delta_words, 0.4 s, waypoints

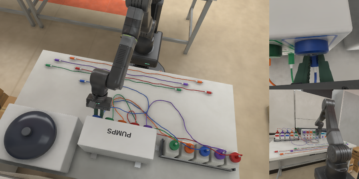R -125 879 299, -9 87 -48, -98 0 18, 14. Base. Camera 972, 5 89 46, 100 -6 0

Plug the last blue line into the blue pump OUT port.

R left 2 up 1 near 14 tipaway 0 close 14 B500500500
